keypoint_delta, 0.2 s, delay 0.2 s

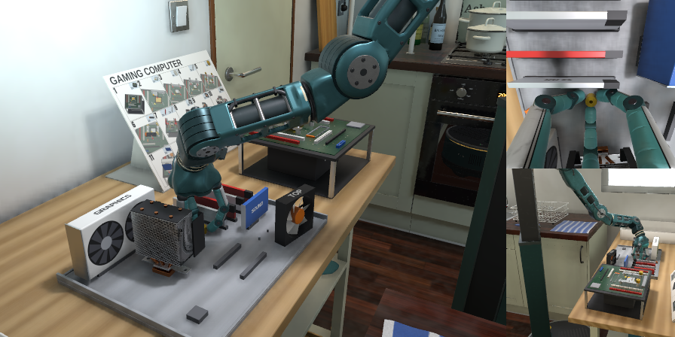R -103 463 761, 6 99 11, 49 6 -87, 22, tips 0 -19 152, 16 10 153, -17 10 152. Base. Camera 488, 0 41 91, 100 0 0

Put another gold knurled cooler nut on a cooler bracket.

R500501500510502481489499518t500505500i495497500m503499501 B500500500
